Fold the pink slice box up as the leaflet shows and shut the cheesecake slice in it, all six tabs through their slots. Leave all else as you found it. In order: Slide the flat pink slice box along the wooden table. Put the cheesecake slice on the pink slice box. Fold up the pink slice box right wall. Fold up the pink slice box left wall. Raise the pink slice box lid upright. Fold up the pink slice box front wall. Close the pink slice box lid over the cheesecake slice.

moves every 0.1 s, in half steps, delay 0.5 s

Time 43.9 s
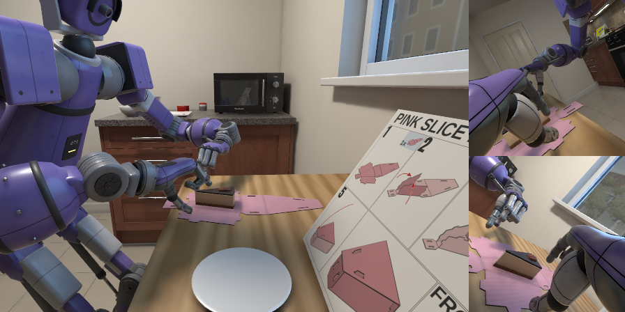C515 R481561391548580535552441562040t515509624i515585626m506543574r490540565e387544314 L477565436473580446515559580011t515472625i515435625m506456574r490460566e438544524

R500512500 L500506500
R500510500 L501506499
R500508500
R500506500 L500504500
hold
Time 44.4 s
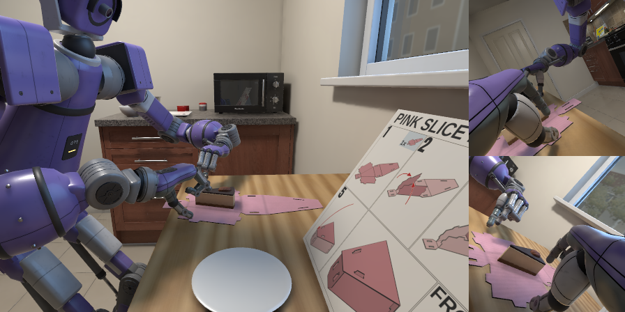C515 R481564391548580535552441562039t515509624i515584626m506543575r490540566e386544315 L477568436473580446515559580011t515472625i515435625m506456574r490460566e438545523

hold
hold
Lr500505500
hold
Lr500504501
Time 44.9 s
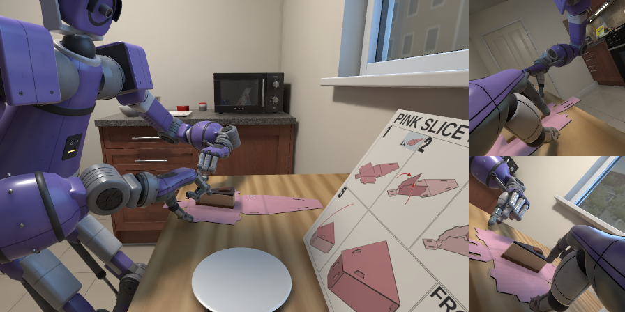C515 R481566391548580535552441562039t515509624i515584626m506543575r490540566e386544315 L477569436473580446515559580011t515472625i515435625m506456574r490460566e438545523

Lr501503503
hold
Lr501503504
Lr500502504
Lr500502503
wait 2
Rr500495500
